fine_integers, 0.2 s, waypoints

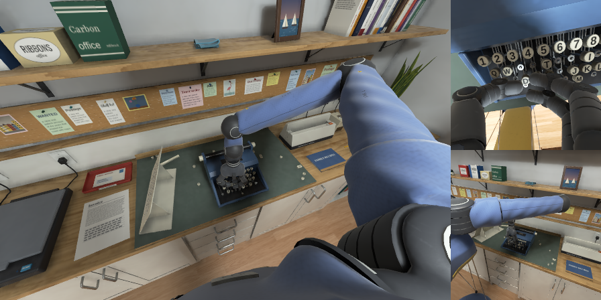R 542 -217 88, 0 0 -100, -24 -97 0, 7, tips 0 -17 159, 15 14 161, -15 12 160. Base. Head -20 45. Camera 133 -34 798, 66 -24 -71, -34 -94 0
54229,-21686,8778,31184,-3753,-37,675,0,-1653,15891,1517,1388,16057,-1517,1155,15993,0,0,0,-3482,7846

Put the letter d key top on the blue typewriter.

54235,-21745,8547,31193,-3784,-31,448,0,-1493,15857,1517,1201,15961,-1517,1182,16010,-1,1,-5,-3467,7843
